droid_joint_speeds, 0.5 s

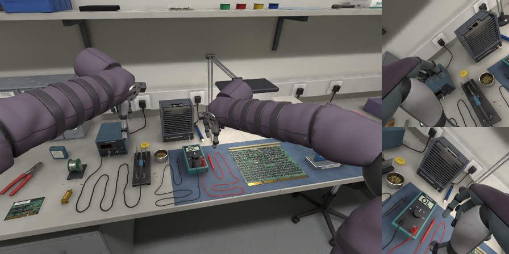R joints 12 13 29 103 -46 40 33, 633 -200 170, 0 0 -100, 100 10 0, 30, tips 15 9 140, 15 74 140, 6 35 79, -9 32 70, -22 32 63. L joints -27 18 2 87 -41 55 40, 641 95 262, 0 0 -100, -100 0 0, 114, tips 15 24 137, 21 -109 141, 4 -109 140, -13 -110 136, -28 -111 118. Torso joints 407. Camera 60 -17 620, 82 -15 -55, -18 -98 0

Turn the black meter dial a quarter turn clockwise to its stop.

[-0.14, 0.31, -0.09, -0.15, -0.26, -0.05, 0.20, 0.73, 0.000, 0.000, 0.000, 0.000, 0.000, 0.000, 0.000, 0.000, 0.000, 0.000, 0.000, 0.000, 0.000, 0.000, 0.000, 0.00, 0.00, 0.00, 0.00, 0.00, 0.00, 0.00, 0.00, 0.000, 0.000, 0.000, 0.000, 0.000, 0.000, 0.000, 0.000, 0.000, 0.000, 0.000, 0.000, 0.000, 0.000, 0.000, 0.000]
